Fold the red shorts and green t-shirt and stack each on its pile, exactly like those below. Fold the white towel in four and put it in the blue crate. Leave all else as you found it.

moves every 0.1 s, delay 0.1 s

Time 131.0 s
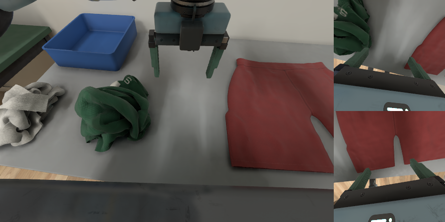C557 R617541292499600499600501498110e643501221 L513550309500600499600500498110e438508296 E502557

hold
E491498
E467493
E434485
E402478
E380473
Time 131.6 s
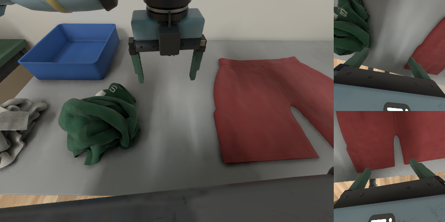C555 R605542310500600499599501515110e643502244 L499551309500600499599500515110e429509283 E492555

E371472
E379474
E401478
E435486
hold
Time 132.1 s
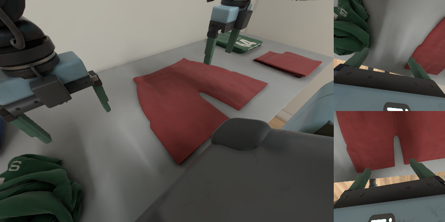C547 R540545352500600499571501570110e609505321 L455553289500600499571500571110e413511226 E456547

hold
hold
hold
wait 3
E509500
E530500
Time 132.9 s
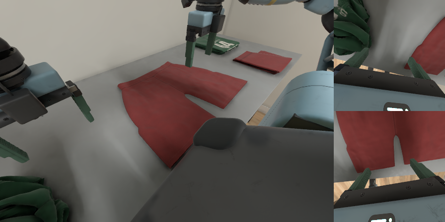C546 R530545354500600499565501576110e601505329 L450554285500600499565500576110e413512219 E451546

E559500
E590500
E618500
E639500
E652500
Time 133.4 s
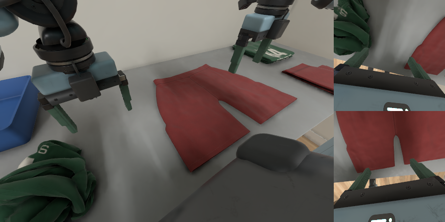C546 R571545338500600499587501549110e629505290 L472554300500600499587500550110e415512250 E471546

E657500
E653500
E639500
E618500
E589500
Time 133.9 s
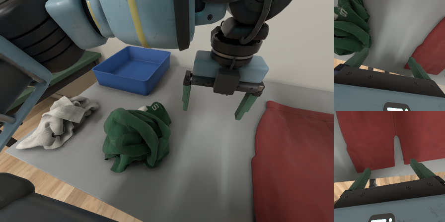C546 R631545245499600500593501462110e630505169 L540554298499600499593500463110e466512312 E522546

E556500
hold
hold
hold
hold
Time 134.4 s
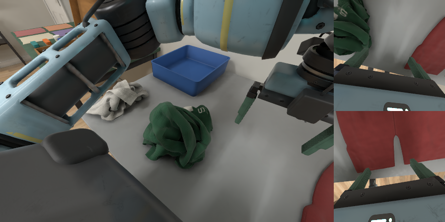C546 R631545212499600500580501440110e611505140 L556554287499600500580500441110e488512319 E537546

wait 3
E492499
E475497
E449495
E421492
E394489
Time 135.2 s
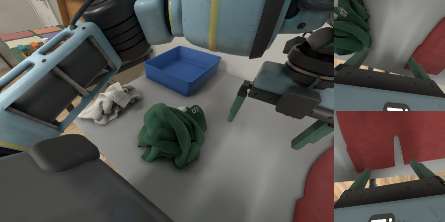C545 R632545224499600500585501448110e619505149 L551554291499600500585500448110e480512317 E532545

E371487
E353485
E339484
E332483
E331483
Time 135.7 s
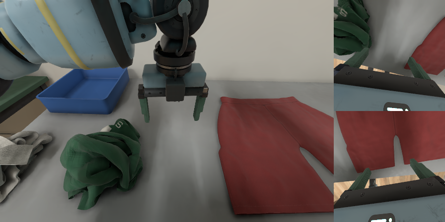C541 R597547315500600499597501524110e641507254 L492556304500600499597500525110e424514272 E486541

E336484
E348485
E365486
E387489
E413491
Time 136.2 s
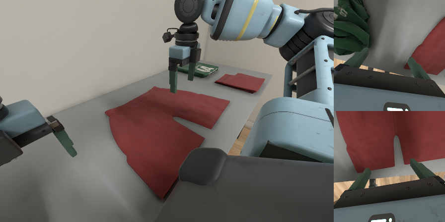C536 R508549354500600499552501586110e583509342 L441557272500600499551500586110e416515201 E441536

E442494
hold
hold
hold
hold
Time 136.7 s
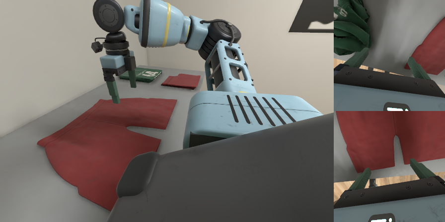C534 R468550349500600499522501598110e542510360 L430558250501600500521500598110e429516174 E423534

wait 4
B500498500
B500495499
B500492499
B499489499
B499487499
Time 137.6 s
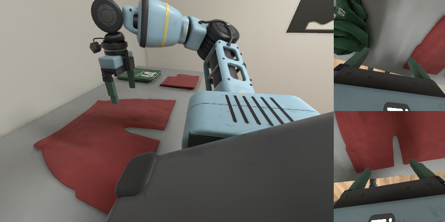C534 R467550349500600499521500598110e542510360 L430558249501600500521500598110e429516174 E423534

B499485498
B499482498
B499480498
B499478498
B499476497
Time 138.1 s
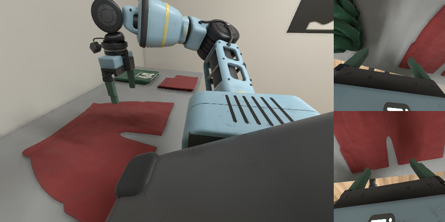C534 R467550349500600499521500598110e542510360 L430558249501600500521500598110e429516174 E423534

B499473497
B499471497
B499470497
B498468497
B498467496
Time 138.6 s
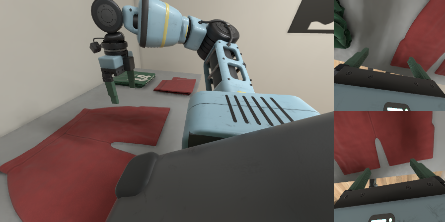C534 R467550349500600499521501598110e542510360 L430558249501600499521500598110e429516174 E423534

B498465496
B499464496
B499463496
B498463496
B498462496
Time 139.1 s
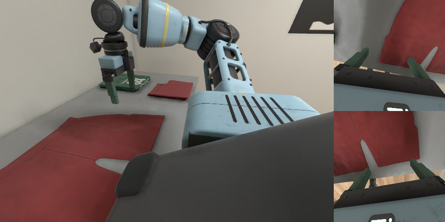C534 R467550349500600499521501598110e542510360 L430558249501600500521500598110e429516174 E423534

B498461496
B498461496
B498461496
B498461496
B498461496
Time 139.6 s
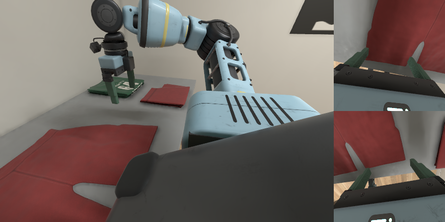C534 R467550349500600499521501598110e542510360 L430558249501600499521500598110e429516174 E423534

B498462496
B498463496
B498464496
B499464496
B499465496
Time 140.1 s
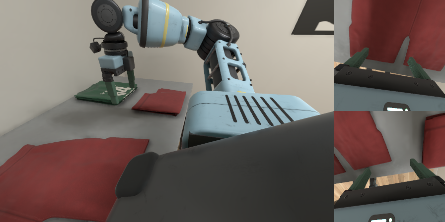C534 R467550349500600499521501598110e542510360 L430558249501600499521500598110e429516174 E423534

B498467497
B498469497
B499470497
B499472497
B499474497
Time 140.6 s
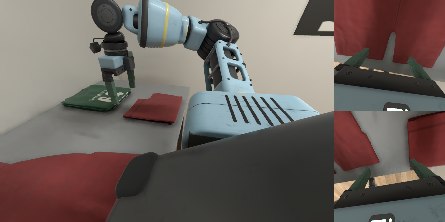C534 R467550349500600499521501598110e542510362 L430558249501600500521500598110e429516175 E423534

B499476497
B499478497
B499480498
B499482498
B499485499
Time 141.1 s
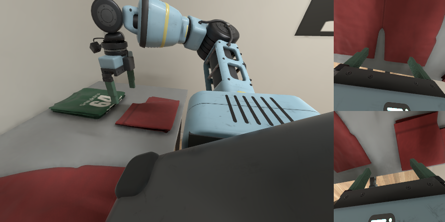C534 R467550349500600499521501598110e542510360 L430558249501600499521500598110e429516174 E423534

B499488499
B499490499
B500493499
B500496499
hold
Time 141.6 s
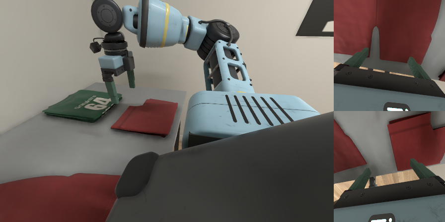C534 R467550349500600499521501598110e542510360 L430558249501600499521500598110e429516174 E423534

hold
E501501
E516506
E544515
E573524
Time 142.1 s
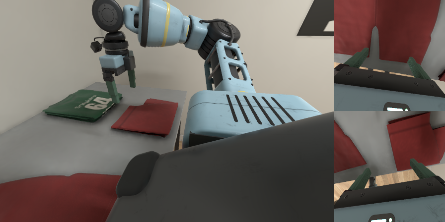C535 R469549349500600499523501597110e544510360 L431558251501600499522500597110e428516175 E424535

E589529
E582527
E556519
hold
hold
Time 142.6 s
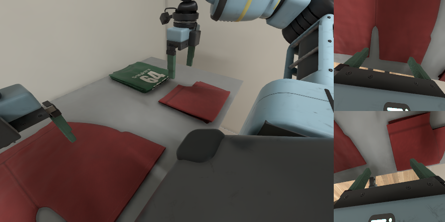C542 R519546355500600499559501581110e592507336 L446555279500600499558500581110e414513210 E446542

hold
hold
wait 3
E514504
E542511
E577520
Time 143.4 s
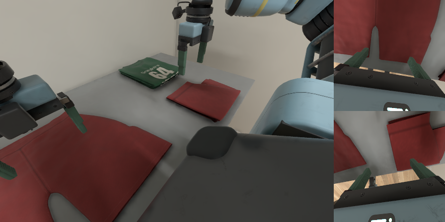C543 R526546354500600499563501578110e598506332 L448555282500600499562500578110e414513215 E449543

E607528
E628533
E634535
E626533
E603527
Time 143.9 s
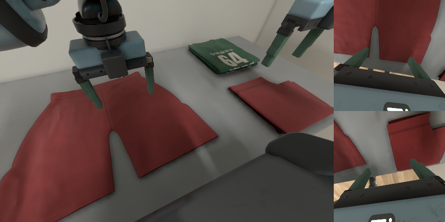C551 R589543326500600499594501533110e638503269 L485552306500600499594500534110e420510267 E481552

E569518
hold
hold
hold
hold
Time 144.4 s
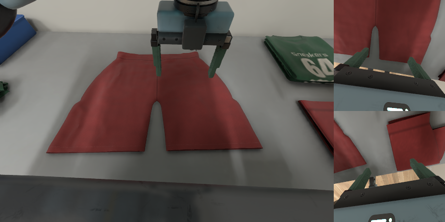C557 R618541290499600500600501496110e643501219 L514550309500600499600500497110e440508297 E503557

hold
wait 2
R499500500501497501500
R498500500501494501500
R498499500501492501500
R498499500501492501500
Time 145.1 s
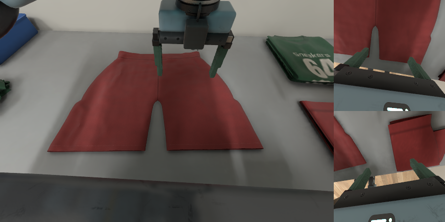C557 R618541290499600500600501500110e643502218 L515550309500600499600500496110e440508298 E503557

R497500499502491502500
R497500499502490502500
R497499500502489502500
R496500500502488502500
R496500499502487502500
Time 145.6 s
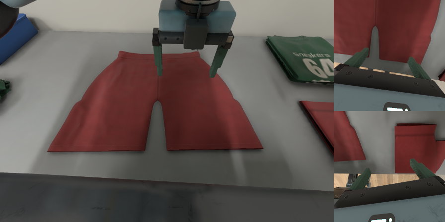C557 R617541290495600503598504518110e645505217 L515550309500600499600500496110e440508298 E503557

R496499499502487503500
R496499499502487503500
R496500499502486502500
R496499499502485502500
R496499499503485503500
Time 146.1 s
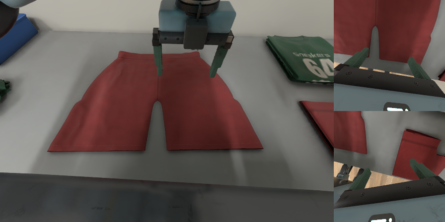C557 R614540289489599505590508543110e646509217 L515550309500600499600500496110e440508298 E503557

R496499499503485503500
R495499499502485503500
R495499499502485503500
R495499499503484503500
R495499499503484503500
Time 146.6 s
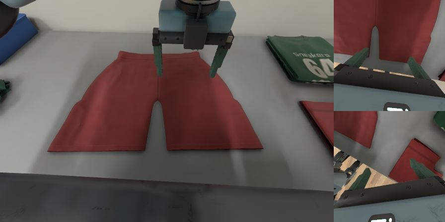C557 R612540288481598506571510570110e647513217 L515550309500600499600500496110e440508298 E503557

R496499499503484503500
R496499499503485503500
R495499498502485503500
R495500498502485502500
R495500499503485502500
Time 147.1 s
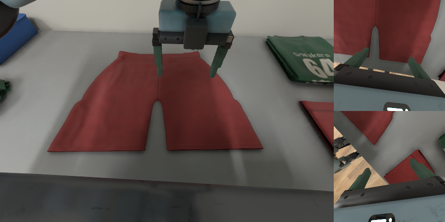C557 R609539288474596504546509588110e647514218 L515550309500600499600500496110e440508298 E503557

R496499499503485503500
R496499498502486503500
R496499498502486503500
R496499499502487502500
R496499499502488502500
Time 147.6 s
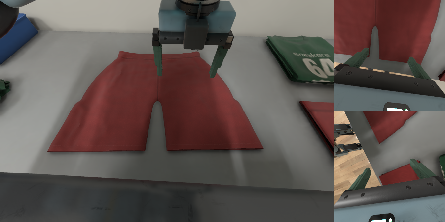C557 R607539287468595501522506597110e647514218 L515550309500600499600500496110e440508298 E503557

R497499499502488502500
R497499499502489502500
R497499499502489502500
R497499498502490502500
R498500498502491502500
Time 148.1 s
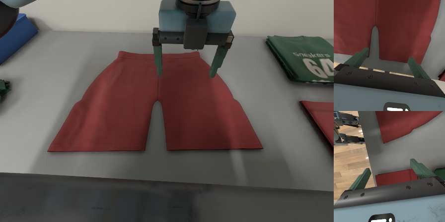C557 R605538286465594497499502600110e647513219 L515550309500600499600500496110e440508298 E503557

R498500499501492502500
R498500500501494501500
hold
R500500500500499500500
hold
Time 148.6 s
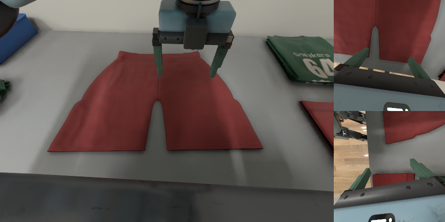C557 R604538286463593495486500599110e647513219 L515550309500600499600500496110e440508298 E503557

R500500500
hold
B500501499
B500504498
B499508496
B499512495
B499515494
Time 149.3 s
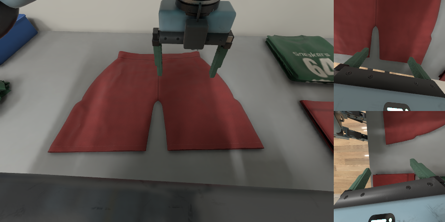C557 R604538286463593495486500599110e647513220 L515550309499600499600500496110e440508297 E503557

B498518492
B498520490
B498523489
B498526489
B498528488
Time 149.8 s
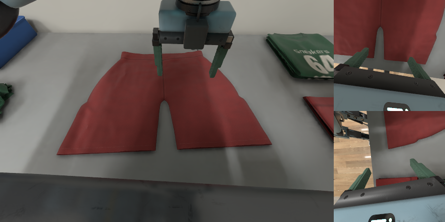C557 R604538286463593495486500599110e647513220 L515550309500600499600500496110e440508298 E503557

B498530486
B498532485
B497534485
B497536484
B497537483
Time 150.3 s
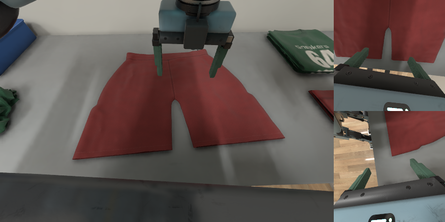C557 R604538286463593495486500599110e647513220 L515550309500600499600500496110e440508298 E503557

B497537483
B497538483
B497538483
B497538483
B498538483
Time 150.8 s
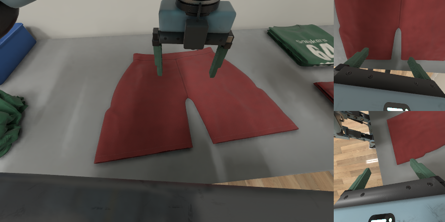C557 R604538286463593495486500599110e647513220 L515550309500600499600500496110e440508298 E503557

B498538483
B497537483
B497535483
B497534484
B498532486
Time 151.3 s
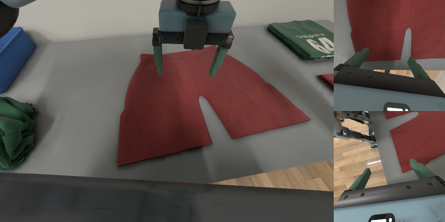C557 R604538286463593495486500599110e647513220 L515550309500600499600500496110e440508298 E503557

B498530487
B498528487
B498526488
B498524489
B498521490
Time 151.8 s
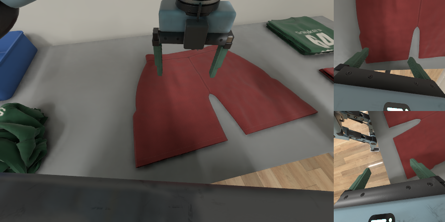C557 R604538286463593495486500599110e646513219 L515550309500600499600500496110e439508298 E503557

B498518492
B499515494
B499512495
B499508496
B499505497
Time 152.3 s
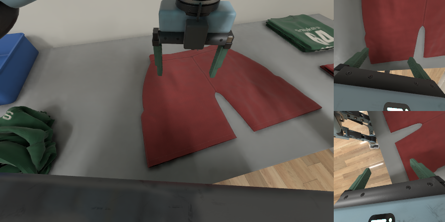C557 R604538286463593495486500599110e647513219 L515550309500600499600500496110e440508298 E503557

hold
hold
hold
L497503508502500500495
L493506516504499500489
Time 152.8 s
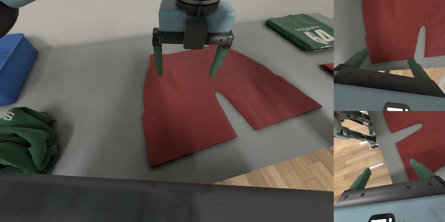C557 R604538286463593495486500599110e647513220 L514550310500600500600500496110e439508298 E503557

L491508523505499500500
L490509526506499500491
L489511529506499500500
L488511532507498500491
L487512535508498500500
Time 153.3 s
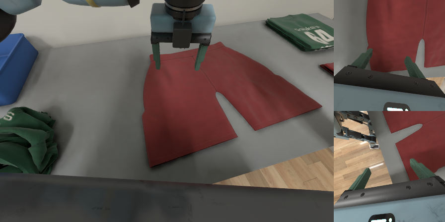C557 R604538286463593495486500599110e647513220 L510554322499600509600501498090e436510298 E503557

L486513537508499500490
L485513538509499500500
L485513538509498500490
L485513538509498500500
L485513539509498500491e494504500
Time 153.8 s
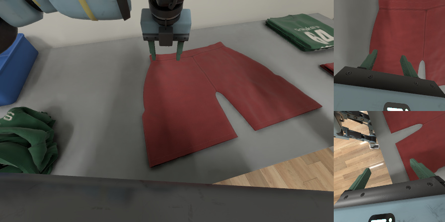C557 R604538286463593495486500599110e647513220 L501562344499597526600501502061e431516299 E503557

L485513538509498500500e496506501
L486512537509498500492e495510501
L486512535508499500500e498510502
L487511533508499500493e497509501
L488511529507498500500e499509502
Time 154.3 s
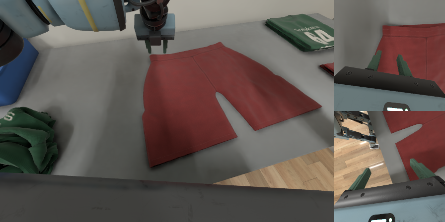C557 R604538286463593495486500599110e647513220 L493569363498592539600501504043e430519300 E503557

L490508527506499500495e500506500
L491508523506499500500
L493506518505499500500
L496503510
hold
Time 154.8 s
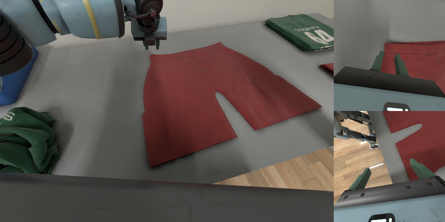C557 R604538286463593495486500599110e647513220 L487574377496587549600500507031e430523301 E503557

hold
L501500500
hold
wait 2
R501501500500502500500
R502502499499503501500
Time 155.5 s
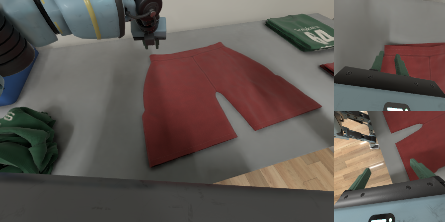C557 R604538286463593495486500599110e647513220 L487574378496587550600500507031e430524301 E503557

R502504499499505502500
R503505499498506502500
R503506499498507502500e502508495
R503508499497509503500e502508494
R502509498497511503500e503513494
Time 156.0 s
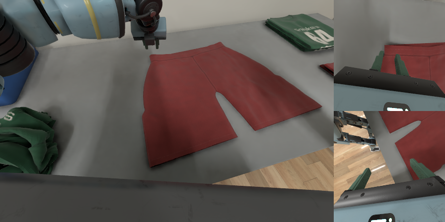C557 R606541285460591496496502600110e648517218 L487574377496587550600500507031e430524301 E503557

R502510499496511504500e503515496
R501512500495512504500e503517496
R499513500495513505500e502518499
R496514501494512506500
R494515502493512506500
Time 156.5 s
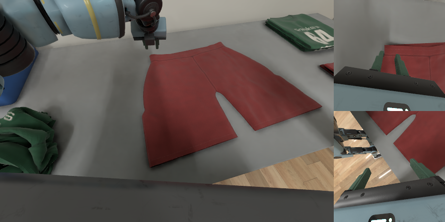C557 R606547285452588499518511598110e650526216 L487574377496587550600500507031e430524301 E503557

R491515504492513506500
R488515505492512506500
R485516505491511506500
R481515507491511506500
R477513509490510506500
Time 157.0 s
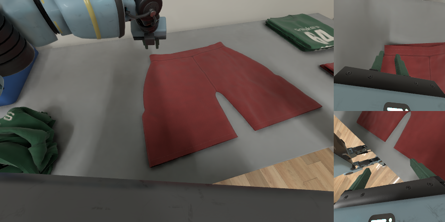C557 R600555287442581498537529588110e650532217 L487574377496587550600500507031e430523301 E503557

R472512509489509505500e494458510
R469510509489508504500
R466508509489507503500
R463506509489506502500e489475529
R460505508489504500500
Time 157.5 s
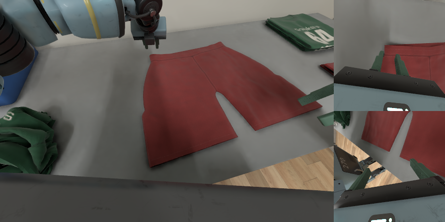C557 R585561291435575491548550572110e646511224 L487574377496587550600500507031e430523301 E503557

R459504506489503498500
R458501504490504497500
R458500502491503495500e482486532
R460500500491502493500
R462501498492503492500 L500500500
